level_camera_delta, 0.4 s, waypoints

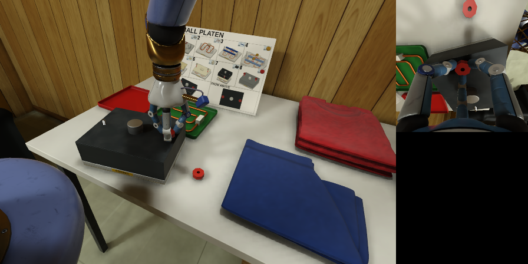R -55 316 421, 1 100 1, -85 1 -52, 24, tips 0 -20 146, 19 10 146, -16 10 146. Camera 416, 4 60 80, 100 -7 0

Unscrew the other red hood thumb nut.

R500498500499391500485t500517492i478486487m521491488
